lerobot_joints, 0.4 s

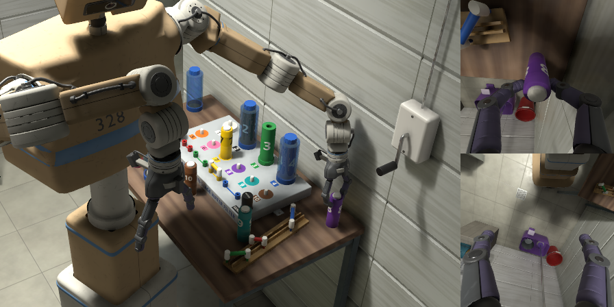R joints 125 22 -103 103 -83 31 80, 367 -180 505, 0 0 -100, 0 100 0, 126, tips 0 -74 146, 0 74 147. L joints 45 41 -50 24 -55 -12 -46, 400 531 99, 15 -3 -99, 19 98 0, 32, tips 0 24 145, 0 -24 146. Torso joints 699. Base. Camera 1010 -875 1410, -46 64 -61, 79 61 4
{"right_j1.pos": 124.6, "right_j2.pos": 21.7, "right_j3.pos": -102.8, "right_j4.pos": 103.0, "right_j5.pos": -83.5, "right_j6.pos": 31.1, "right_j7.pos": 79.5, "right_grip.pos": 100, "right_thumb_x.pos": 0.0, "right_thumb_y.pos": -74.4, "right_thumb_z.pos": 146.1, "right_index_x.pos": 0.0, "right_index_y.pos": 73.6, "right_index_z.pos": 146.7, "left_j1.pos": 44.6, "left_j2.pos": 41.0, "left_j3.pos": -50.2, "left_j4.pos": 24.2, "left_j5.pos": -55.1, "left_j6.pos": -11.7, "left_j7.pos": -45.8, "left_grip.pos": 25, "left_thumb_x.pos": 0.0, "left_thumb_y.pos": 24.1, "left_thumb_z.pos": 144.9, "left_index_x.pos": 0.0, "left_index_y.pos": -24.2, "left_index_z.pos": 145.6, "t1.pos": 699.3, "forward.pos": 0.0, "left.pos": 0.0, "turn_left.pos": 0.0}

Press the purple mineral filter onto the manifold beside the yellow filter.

{"right_j1.pos": 124.6, "right_j2.pos": 21.8, "right_j3.pos": -102.7, "right_j4.pos": 103.3, "right_j5.pos": -83.5, "right_j6.pos": 31.1, "right_j7.pos": 79.7, "right_grip.pos": 100, "right_thumb_x.pos": 0.0, "right_thumb_y.pos": -74.4, "right_thumb_z.pos": 146.1, "right_index_x.pos": 0.0, "right_index_y.pos": 73.6, "right_index_z.pos": 146.8, "left_j1.pos": 36.9, "left_j2.pos": 51.4, "left_j3.pos": -43.8, "left_j4.pos": 49.8, "left_j5.pos": -61.4, "left_j6.pos": -17.8, "left_j7.pos": -32.4, "left_grip.pos": 14, "left_thumb_x.pos": 0.0, "left_thumb_y.pos": -1.0, "left_thumb_z.pos": 134.3, "left_index_x.pos": 0.0, "left_index_y.pos": 12.1, "left_index_z.pos": 127.9, "t1.pos": 699.3, "forward.pos": 0.0, "left.pos": 0.0, "turn_left.pos": 0.0}
